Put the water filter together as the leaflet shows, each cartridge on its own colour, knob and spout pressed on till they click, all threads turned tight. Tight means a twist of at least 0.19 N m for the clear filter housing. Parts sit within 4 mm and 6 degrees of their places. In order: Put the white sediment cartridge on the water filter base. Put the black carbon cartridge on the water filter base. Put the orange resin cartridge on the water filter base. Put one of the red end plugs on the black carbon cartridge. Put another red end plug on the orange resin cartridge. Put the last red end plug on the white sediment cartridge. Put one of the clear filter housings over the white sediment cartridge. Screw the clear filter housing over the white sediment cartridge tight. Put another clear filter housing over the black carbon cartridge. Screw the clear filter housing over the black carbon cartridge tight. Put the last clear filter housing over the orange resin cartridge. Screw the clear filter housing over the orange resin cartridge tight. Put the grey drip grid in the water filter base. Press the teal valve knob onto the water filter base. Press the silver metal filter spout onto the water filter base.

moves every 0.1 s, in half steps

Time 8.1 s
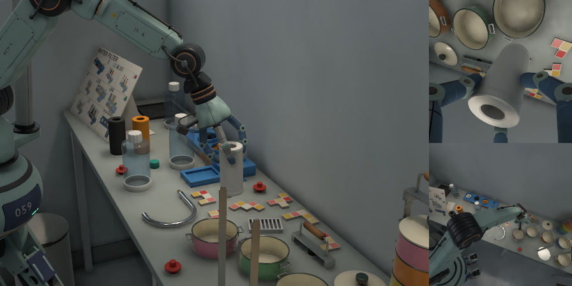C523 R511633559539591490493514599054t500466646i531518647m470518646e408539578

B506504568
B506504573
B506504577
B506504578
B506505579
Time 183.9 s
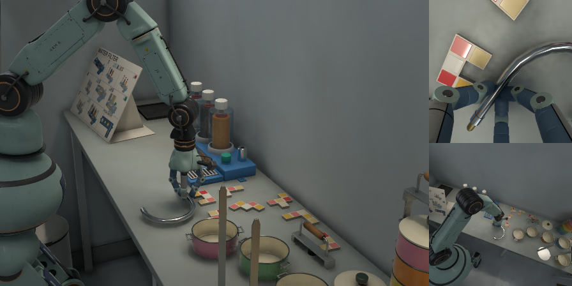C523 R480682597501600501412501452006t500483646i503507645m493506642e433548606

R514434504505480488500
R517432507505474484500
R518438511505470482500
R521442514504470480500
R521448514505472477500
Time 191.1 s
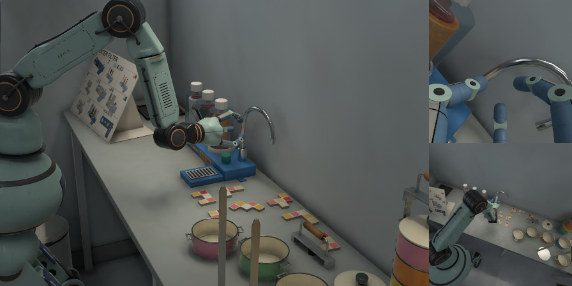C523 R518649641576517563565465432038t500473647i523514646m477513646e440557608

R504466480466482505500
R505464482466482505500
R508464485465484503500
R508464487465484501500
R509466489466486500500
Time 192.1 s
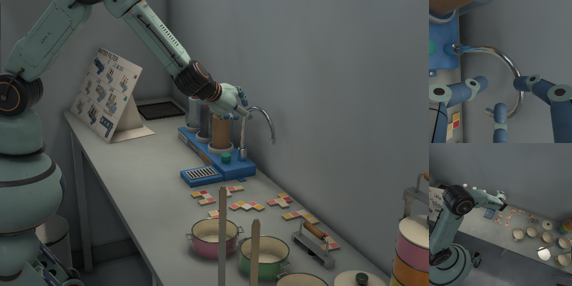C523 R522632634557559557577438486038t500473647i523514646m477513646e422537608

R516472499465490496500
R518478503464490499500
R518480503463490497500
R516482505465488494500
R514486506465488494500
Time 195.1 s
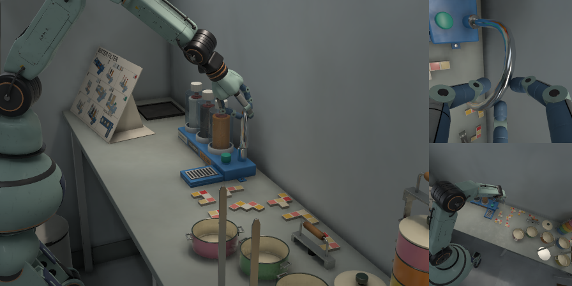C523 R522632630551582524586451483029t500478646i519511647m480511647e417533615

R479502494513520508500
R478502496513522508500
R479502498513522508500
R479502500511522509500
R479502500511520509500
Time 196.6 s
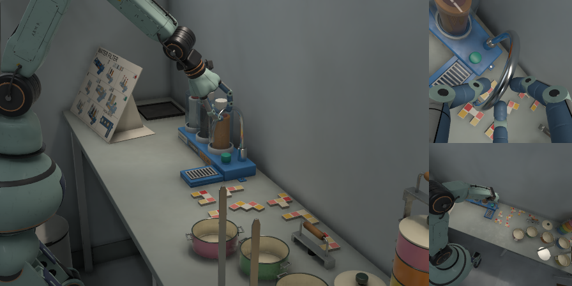C523 R504633633545587521564485424029t500478646i519511647m480511647e406527616

R480502517511522509500
R483500518511522509500
R483500520509522508500
R485500519509520508500
R487502519509520508500
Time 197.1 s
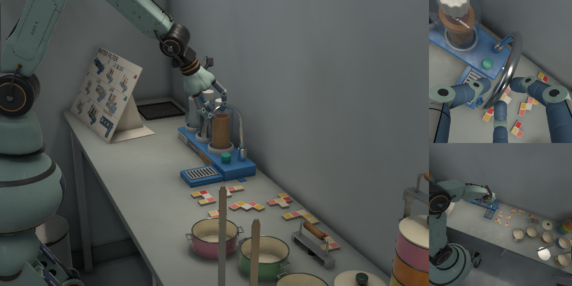C523 R499633638543588520547497412029t500478646i519511647m480511647e403526618

R490502520509518508500
R493500513506512505500
hold
hold
hold
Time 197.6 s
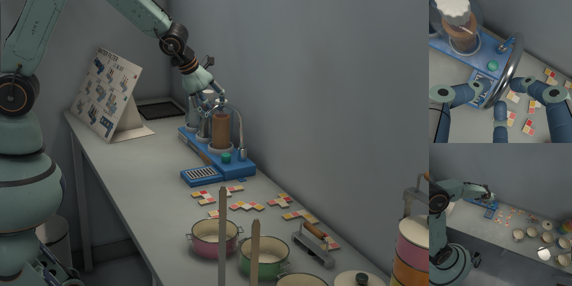C523 R498633640542589520541501409029t500478646i519511647m480511647e403525619

R496488499500498500500
R492480496500496500500t500506500i495497500m505497500
R492484496t500510500
R497494499t500505500i495497499m505497499
Rt500504500i495497500m505497500
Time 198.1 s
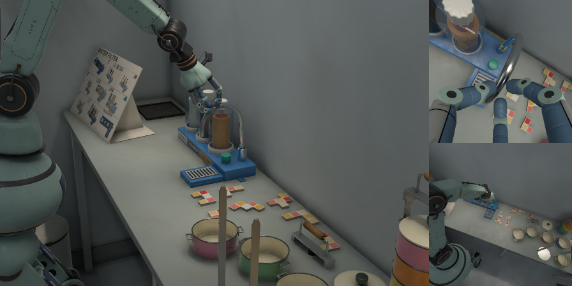C523 R497630640542589521542501409017t500485647i514508647m485508647e400524618

Rt500504498i494497497m506497497
Rt500513493i483490490m517490490
Rt500504498i494497497m506497497
R503504501t500508496i488493493m512493493
R507506502t500503499i495498498m504498498
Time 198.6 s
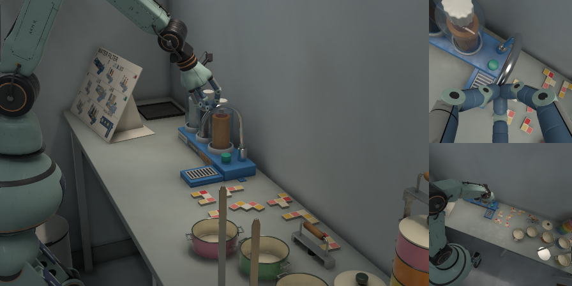C523 R497630640542589521542501409000t500491644i506503643m494503643e401524618

R513500507t500500501i499500500m501500500
R519496509
R519506509
R519518509
R520530510
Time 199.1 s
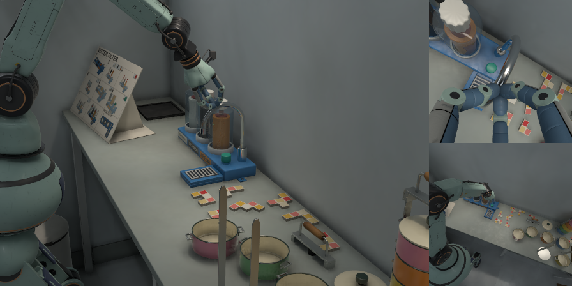C523 R500629641542589521543501410001t500490645i506503643m493504642e403525619

R524540511
R525540513t500501499
R521538514498500501500t500503499
Rm501497501
R518536511t500503500m502496500
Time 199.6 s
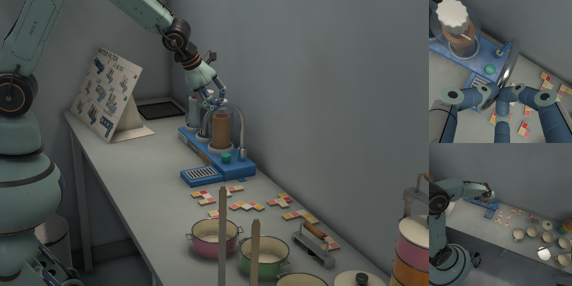C523 R501630641543588521543501410003t500489644i504504640m492508644e404526619

R518534509t500502500i502499504
R513524507t500499501i505501505m499497500
R505512503t500493502i511504506m493501501
R500500500t500489502i515507506m489503501
R495488497t500488502i517508506m489504501
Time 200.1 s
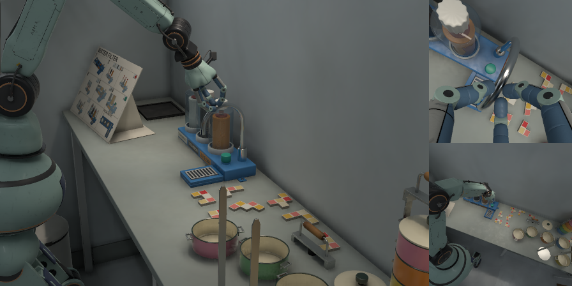C523 R500630641542589520543501410019t500481646i513508644m485509646e402525619

R484472495i513506505m494503501
R470464493500496500500i505502502
R450468501498484501500t500500501i501500500
R431476513498474501500t500501500i499499499
R415484525498468501500
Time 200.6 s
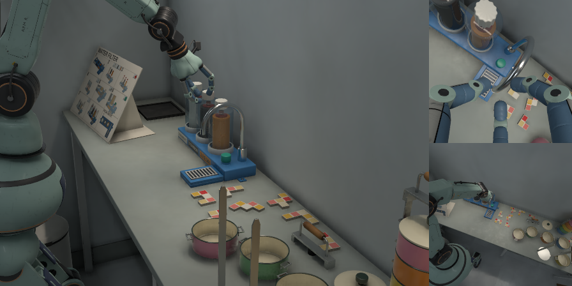C523 R487622642539589525555500416029t500477647i520511646m481511647e391521617

R405490530498464501500
R399494532501464502500
R403496531503466501500
R414496527503468501500
R431498522501474502500
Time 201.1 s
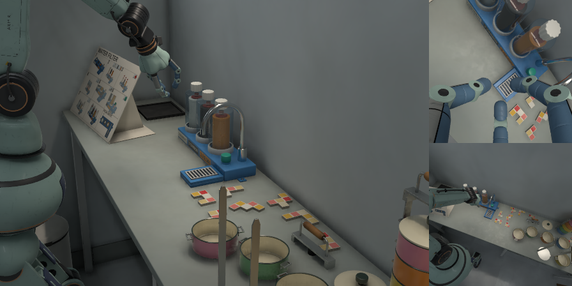C523 R462620650530588536578500437029t500478646i520511646m481511647e373517614

R460500513501484502500
hold
hold
hold
hold
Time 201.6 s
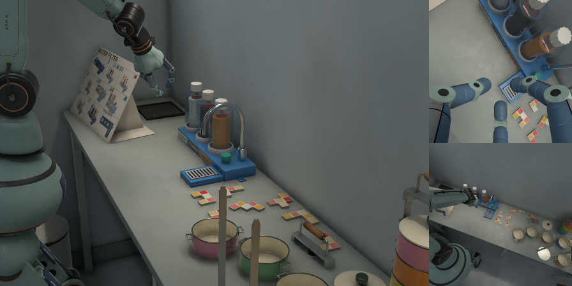C523 R459620651528588538581500441029t500478646i520511646m481511647e370516614

hold
hold
hold
hold
hold
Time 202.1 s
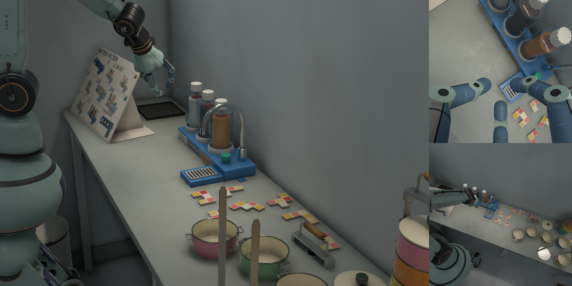C523 R459620651528588538581500441029t500478646i520511646m481511647e370516614

hold
hold
hold
hold
hold
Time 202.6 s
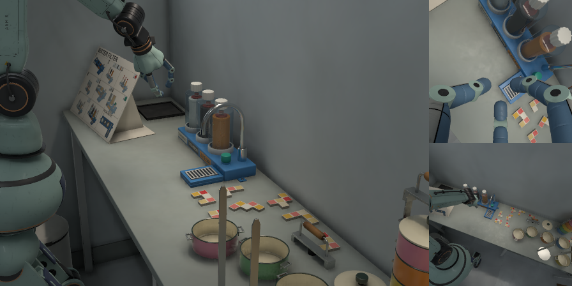C523 R459620651528588538581500441029t500478646i520511646m481511647e370516614

done
